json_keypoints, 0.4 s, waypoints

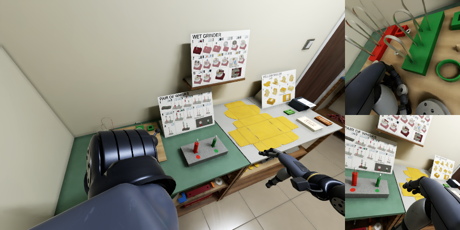R 522 111 279, -8 35 -93, 62 75 23, 96, tips 15 -12 123, 21 106 124, 4 106 125, -13 107 122, -28 104 102. L 143 587 11, 0 0 -100, 60 -80 0, 10, tips 17 -29 106, 18 -64 107, 6 -44 70, -10 -40 62, -21 -39 56. Base. Head 61 42. Camera 91 74 770, 36 65 -67, 88 -48 0
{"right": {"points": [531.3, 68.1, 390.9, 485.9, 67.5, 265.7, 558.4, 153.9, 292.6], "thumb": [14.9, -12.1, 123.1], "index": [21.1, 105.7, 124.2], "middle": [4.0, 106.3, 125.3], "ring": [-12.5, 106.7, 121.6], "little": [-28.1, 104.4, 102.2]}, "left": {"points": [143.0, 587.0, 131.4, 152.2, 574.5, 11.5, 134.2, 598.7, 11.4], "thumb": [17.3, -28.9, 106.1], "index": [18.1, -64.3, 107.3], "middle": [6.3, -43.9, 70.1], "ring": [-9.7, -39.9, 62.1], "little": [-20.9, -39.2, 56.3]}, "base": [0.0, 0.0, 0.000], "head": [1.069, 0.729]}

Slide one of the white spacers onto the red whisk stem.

{"right": {"points": [531.3, 68.0, 391.0, 485.9, 67.3, 265.7, 558.3, 153.8, 292.7], "thumb": [14.9, -12.0, 123.1]}, "left": {"points": [176.5, 566.9, 186.8, 181.3, 557.7, 66.8, 172.1, 575.4, 66.8], "thumb": [17.4, -31.4, 105.0], "index": [18.1, -60.3, 106.1], "middle": [6.3, -43.9, 66.2], "ring": [-9.7, -39.9, 59.1], "little": [-20.2, -40.3, 53.4]}, "base": [-0.2, 0.0, 0.000]}
